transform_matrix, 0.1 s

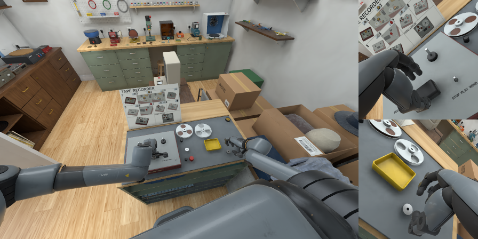R 358 -457 59, 0 1 -100, 100 -5 0, 20, tips 17 22 107, 26 71 109, 6 44 75, -13 40 66. L 465 5 121, 0 0 -100, -98 18 0, 50, tips 17 -13 123, 27 -80 125, 6 -80 125, -16 -80 121. Base. Head -19 49. Camera 124 -26 754, 62 -22 -75, -33 -94 0
right matrix: 0.048 0.999 -0.003 0.358 0.999 -0.048 0.006 -0.457 0.006 -0.003 -1.000 0.059; gripper: 0.020; thumb: 0.017 0.022 0.107; index: 0.026 0.071 0.109; middle: 0.006 0.044 0.075; ring: -0.013 0.040 0.066
left matrix: -0.185 -0.983 0.003 0.465 -0.983 0.185 -0.001 0.005 0.001 -0.003 -1.000 0.121; gripper: 0.050; thumb: 0.017 -0.013 0.123; index: 0.027 -0.080 0.125; middle: 0.006 -0.080 0.125; ring: -0.016 -0.080 0.121
base: 0.000 0.000 0.000
head: -0.340 0.849

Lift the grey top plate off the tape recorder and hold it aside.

right matrix: 0.048 0.999 -0.003 0.358 0.999 -0.048 0.006 -0.458 0.006 -0.003 -1.000 0.059; thumb: 0.017 0.021 0.108
left matrix: -0.144 -0.989 -0.004 0.465 -0.990 0.144 0.001 0.016 -0.001 0.004 -1.000 0.119; index: 0.027 -0.081 0.125; ring: -0.015 -0.080 0.121
